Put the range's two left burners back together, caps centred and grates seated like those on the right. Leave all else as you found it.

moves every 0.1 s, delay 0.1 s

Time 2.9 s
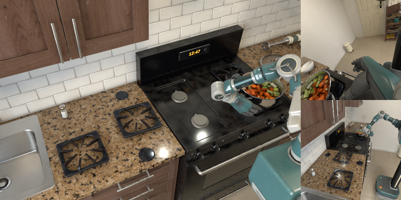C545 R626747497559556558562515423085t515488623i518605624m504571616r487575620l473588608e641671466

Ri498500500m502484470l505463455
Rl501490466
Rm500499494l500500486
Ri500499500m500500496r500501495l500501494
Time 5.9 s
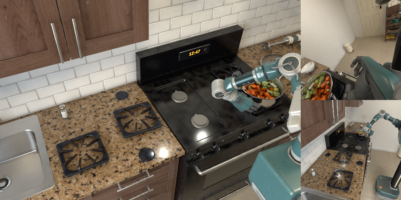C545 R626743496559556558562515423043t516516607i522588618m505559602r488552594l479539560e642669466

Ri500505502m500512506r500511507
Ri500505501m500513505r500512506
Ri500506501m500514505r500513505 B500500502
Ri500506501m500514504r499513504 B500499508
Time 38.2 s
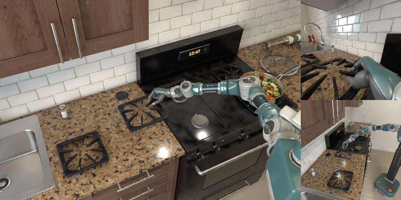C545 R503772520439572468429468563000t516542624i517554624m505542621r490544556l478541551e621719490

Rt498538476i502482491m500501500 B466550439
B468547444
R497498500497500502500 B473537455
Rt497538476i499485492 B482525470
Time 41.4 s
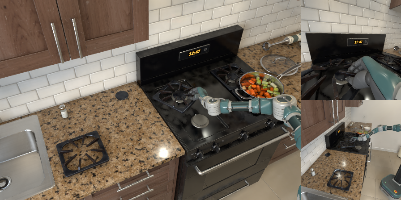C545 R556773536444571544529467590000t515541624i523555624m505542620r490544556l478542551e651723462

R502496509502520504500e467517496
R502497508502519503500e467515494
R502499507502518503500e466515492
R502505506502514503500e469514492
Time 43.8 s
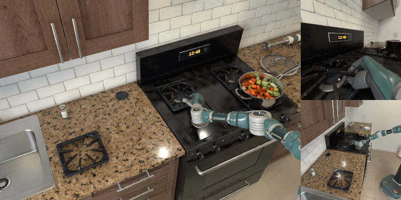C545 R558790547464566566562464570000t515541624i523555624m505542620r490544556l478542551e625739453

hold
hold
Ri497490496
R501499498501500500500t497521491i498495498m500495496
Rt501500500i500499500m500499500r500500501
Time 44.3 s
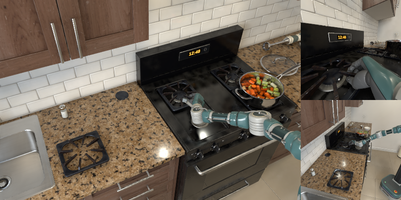C545 R558790547464566566562464570000t515541624i524555625m505542620r490544556l478542551e625739453

R501498498t500499500i501501500m500501500r500500501
Rt499499500i501502500m500502500r500500501
R501497498t499499500i500502500m500503500r500500499
Rt499498499i500503500m500503500r500500499
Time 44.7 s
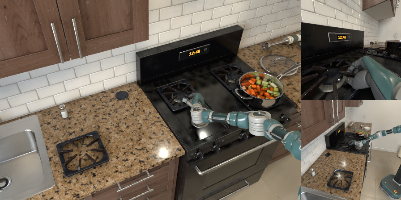C545 R558790547464566566562464570000t517538625i525557625m505544620r490544557l478542551e625739453

R501497498t498491499i500508500m501516502r500498503l500500503
R501497498t498490499i499507500m501521503r500499503l500498504
R501494497t497489499i499504500m501519503r500498504l501498508
R501488497m501507502r500496504l501498507
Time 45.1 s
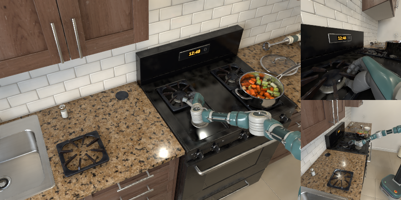C545 R558788547464565567562464569016t517532624i524564625m506562623r490543559l478540554e625739453

R502481496t497493500m500500501r500497504l500500504e508490508
R503474495t499498501m500498501r500498503l500500501
R504473495t501503501r500500502
R504478494r500500502
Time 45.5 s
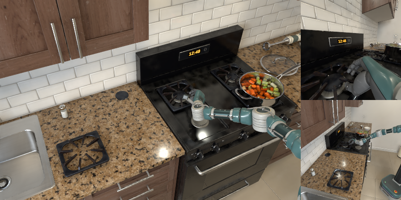C545 R559781546464565567562463569025t514525624i524564625m506565625r490539564l478539560e629735456

R503486495t501504500
R501493497r500501501
Rr500501501
hold
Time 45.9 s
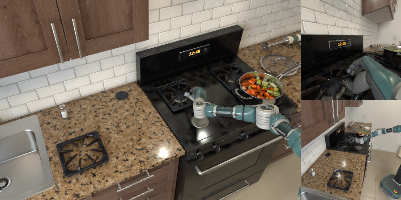C545 R559776545464565567562463569020t515529624i524564625m506565625r490540565l478539560e632733458

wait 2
Rt500496501i500506502m500496498
Rt500483503i498520503m499485486
Rt500469501i495532501m499478466
Rt500466498i495532497m500484460
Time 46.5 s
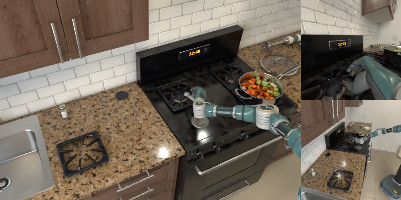C545 R559776545464565567562463569027t515523626i524573627m506558620r490540566l478539560e632733458

Rt500475496i494520495m501497469
Ri495509497m501501484
Rm500501493
Ri499503499
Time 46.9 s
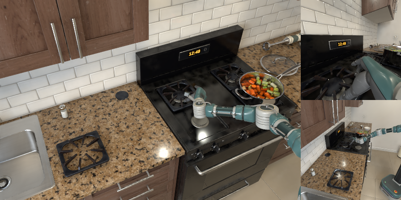C545 R559776545464565567562463569069t515489623i516603625m506544577r490540566l478539560e632733458

hold
R501494498t500509501i500495501
R501484498t500514502i500489502
R501472498t500514499i500488501
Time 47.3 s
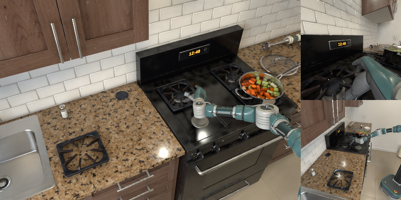C545 R559776545464565567562463569069t515490624i515604624m506544575r490540566l478539560e632732458

R501461499t500511494i500487494
R501457499t500511487i500489490
R501463498t501511484i501489483
R501475498t501510496i500493497m500500499
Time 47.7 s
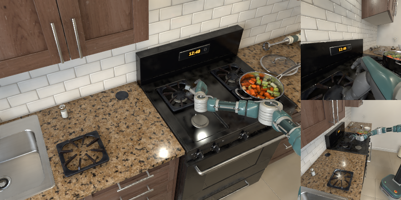C545 R559762545464565567562463569041t515508618i515585620m506544575r490540566l478539560e636728460

R501487499t500500499i500501499
Rt500500499i500499499
Rt500509496i501489494m500500498r500500498l501500498
Rt501521494i503479492m500500497r500500497l501500497
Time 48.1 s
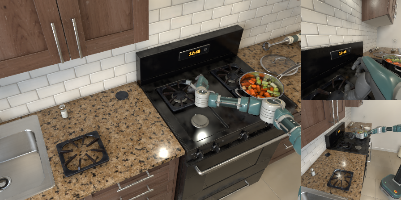C545 R559756545464565567562463569032t516514611i516580613m506544574r490540566l478539560e637726461

Rt500497499i500503498m500500501r500500501l500500501
Rt500491499i499510499r500500502l500500502
hold
hold
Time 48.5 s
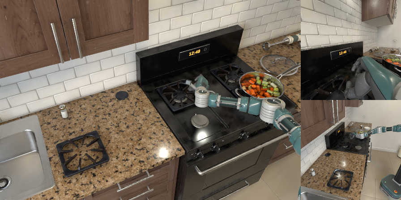C545 R559756545464565567562463569024t516520608i516575608m506544574r490540566l479539559e637726461

hold
hold
Ri505493504m500496503r500497504
Rm500501507r499502509
Ri504493504m499504510r499502510
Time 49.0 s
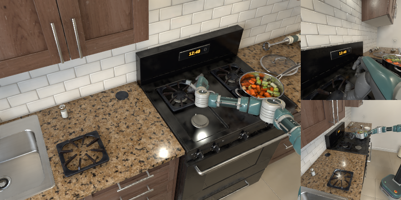C545 R559756545464565567562463569029t516516607i517577609m506543575r490539567l479539560e637726461

Ri502508503m499505510r498503510
Ri501511503m500506510r499504510
Ri500511503m500507510r499505510
Ri500507503m500508510r500506510
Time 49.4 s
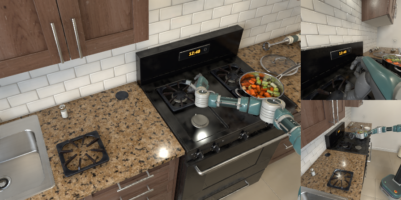C545 R559756545464565567562463569032t516516607i522579614m505547588r488542581l479539560e637726461

Ri500505502m500509509r500507509
Ri500505502m500510509r500508509
Ri500505502m500510508r500509508
Ri500505502m499511507r500510508
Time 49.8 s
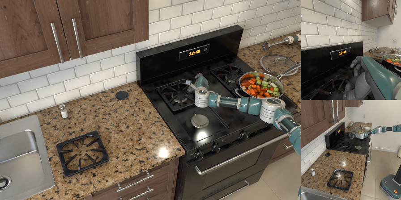C545 R559756545464565567562463569042t516516607i522587618m505558601r488551593l479539560e637726461

Ri500505502m500512507r500511507
Ri500505501m500513506r500512507
Ri500505501m500514505r500512506 B501499503
Ri500505501m500514504r500513505 B506497510
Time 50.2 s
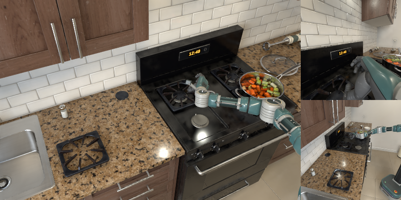C545 R559756545464565567562463569053t516516608i522594620m505574611r488565604l479539560e637726461

Ri500505501m500513503r499513504 B513494522
Ri500505500m500510503r499511503 B521490535
Ri500506500m500507503r500508503 B528487548
Ri500506500m500506503r500505503 B534484558
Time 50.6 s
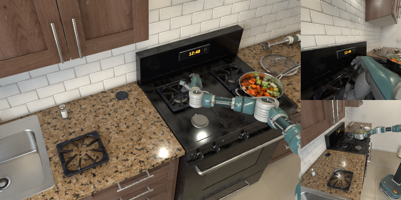C545 R546756543460565565558464572065t516516607i522601621m505591615r488581610l479539560e627726463

Ri500505500m500505503r500504503 B539483567
Ri501505499m499505502r500504503 B543481574
Ri501506499m499505502r500505502 B546480579
Ri500505499m500506502r500505502 B548480583
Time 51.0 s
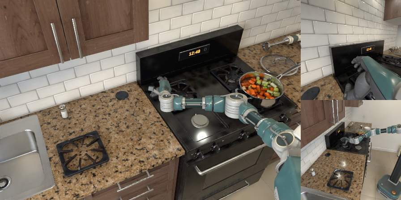C545 R498756533450565557545464582072t516516607i522609621m505598619r488588614l479539560e592726469

Ri500505499m500505502r500505502 B550480584
Ri500505498m500506501r500505502 B550479585
Ri500506498m500506501r500505502 B549479583
R502499499i500506497m500506501r500505501 B546480579
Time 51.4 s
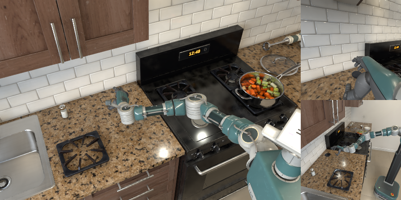C545 R440756507438565543524463590080t516516607i523616619m504605622r488595617l479539560e547726467

Ri500504498m500505501r500505501 B543482573
Rm500505501r500505501 B538484565
Rm500505500r499505501 B533486557
Rm500506500r499505501 B526488546
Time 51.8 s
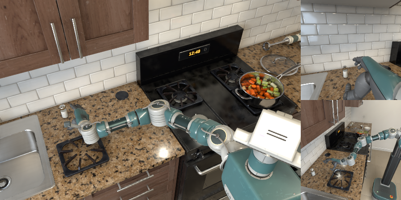C545 R394756473430565530505463593086t516516607i523621617m504613623r487602618l479539560e508726456

Rm500505500r500506500 B520490535
Rr500506500 B512493523
R503498500500500500500r500506499 B506497511
Rr500506499
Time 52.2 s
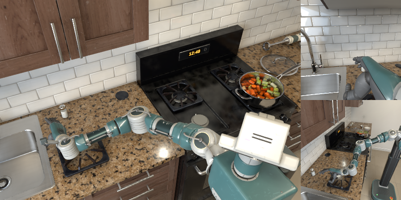C545 R374756452428565522495463593090t516516607i523622616m504620623r487609619l479539560e489725447

Rr500506499
Rr500505499
hold
hold
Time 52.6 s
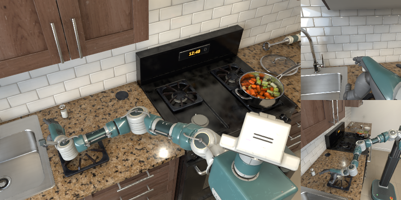C545 R374756451427565522495463593090t516516608i523622616m504620623r487617618l479539560e488725447

hold
hold
hold
R502499500
hold
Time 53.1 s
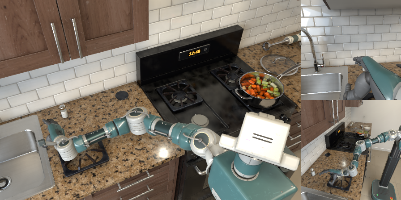C545 R374756451428565522495463593090t516516608i523622616m504620623r487618617l479539560e488726446

R505499504500499499500
R513498513501498497500
R523498526502496494500
R531498537502494492500
R536498544502493490500
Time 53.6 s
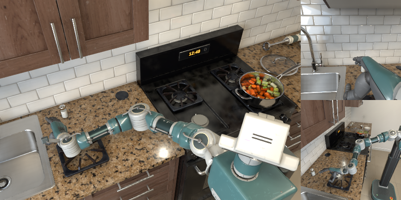C545 R378756456430568521491463592090t516516608i523622616m504620623r487618617l479539560e492723452

R537498545502493490500
R537498544503493490500
R536499544503493490500
R537499544503493489500
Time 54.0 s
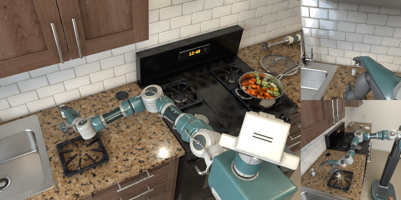C545 R392756473437576517477462589090t516516607i523622616m504620623r487618617l479539560e506709467

R537499545502493489500
R537498545502494489500
R537498545502494490500e525468507
R537498544503493490500e522471504
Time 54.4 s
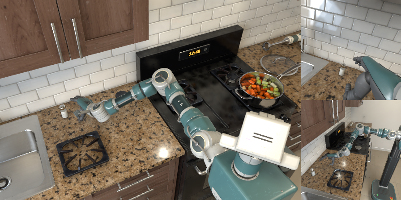C545 R406756491447584514463463585090t516516607i523622616m504620623r487618617l479539560e517691473

R537498544503493490500
R536498545503493490500
R536498544502493490500
R536498544503493489500
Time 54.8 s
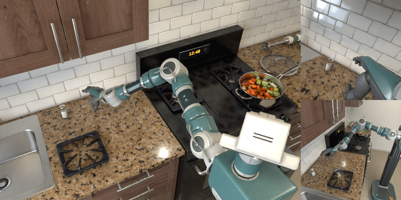C545 R421756509458590512450466579090t516516607i523622616m504620623r487618617l479539560e526680474

R536498544503494489500
R536499544503494490500
R536499543503493490500
R536499543503493490500
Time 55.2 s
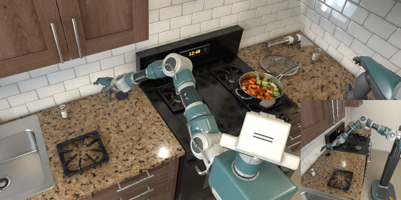C545 R435756527470595512438471573090t516516607i523622616m504620623r487618617l479539560e528672472

R536498543503493490500
R535500542502493490500
R533506539502493490500e484523503
R527518531502495491500
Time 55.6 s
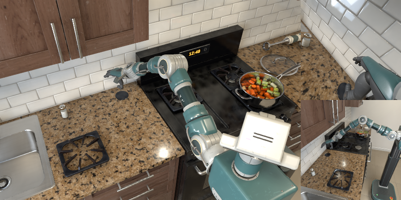C545 R450756545482597513427477565090t516516607i523622616m504620623r487618617l479539560e521670469

R518536519
R510550508501499498500
R503557501
R501551499
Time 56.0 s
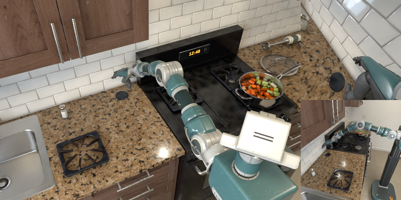C545 R458769555489598514423483561090t516516607i523622616m504620623r487618617l479539560e519684472

R500541497
R501526497
R502512497
hold
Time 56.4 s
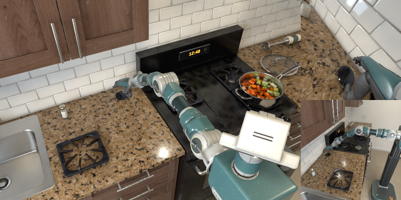C545 R458786555489598514423483561090t516516607i523622616m504620623r487618617l479539560e517698473

hold
hold
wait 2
R501500497
R501500496
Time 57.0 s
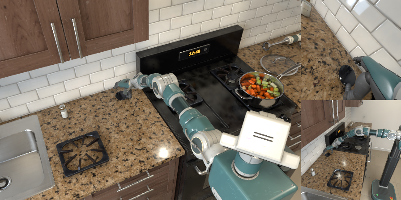C545 R458787555489598515423482561090t516516607i523622616m504620623r487618617l479539560e516699473

hold
hold
hold
R502503493501499501500
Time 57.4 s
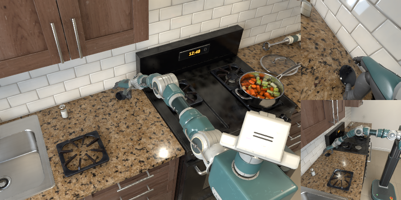C545 R458787554489598515423482561090t516516607i523622616m504620623r487618617l479539560e516699473

R501506490
R501506490501500501500
hold
hold
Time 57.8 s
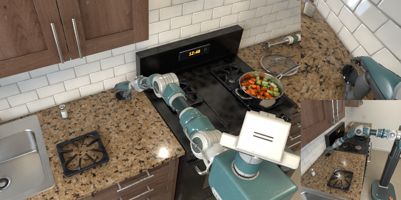C545 R457789552488598516423481560090t516516607i523622616m504620623r487618617l479539560e517698473

hold
R502500498i501501499
R502501498
R502503497i500502498
R502504497i500503498
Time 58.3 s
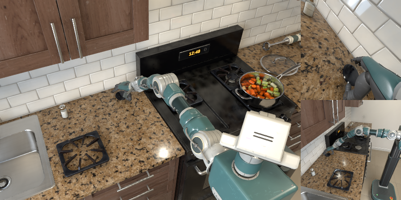C545 R457790552488598516423481560089t516516607i523620617m504620623r487618617l479539560e517699473

R502504497i500503498
R502504497
R501504497
R501505497
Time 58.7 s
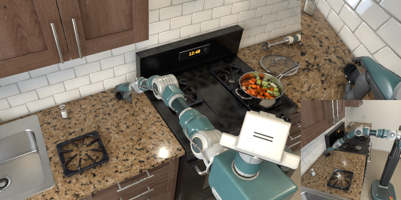C545 R457792552488598516423481560089t516516607i523620617m504620623r487618617l479539560e516700473

R502505498
R502499497
Rt500499500
hold
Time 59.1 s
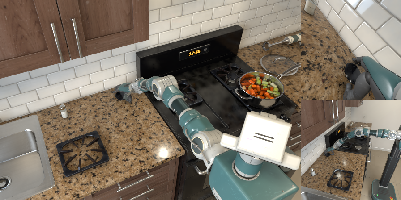C545 R457792552488598516422481560088t516516607i523620617m504620623r487618617l479539560e516702473

hold
hold
hold
Ri499494503m500493502r500494503
hold
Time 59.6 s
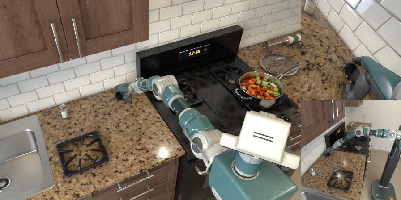C545 R457792552488598516423481560089t516516607i523620617m504620623r487618617l479539560e516701473

Ri500494503m499493502r498493503
Ri501494503m499493502r498493502
Ri501494503m498493502r499493502
Ri500494503m498493502r500493502
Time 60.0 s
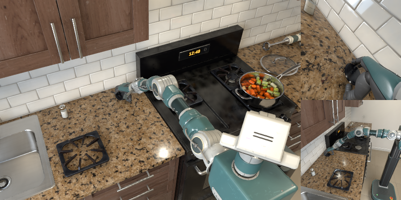C545 R457792552488598516423481560080t516515607i522609623m503613625r485609621l479539560e516701473

Ri500493502m499493501r501493502
Ri499493502m500494501r501493501
Ri499493502r501493501
Ri499493502m500497501r500493501
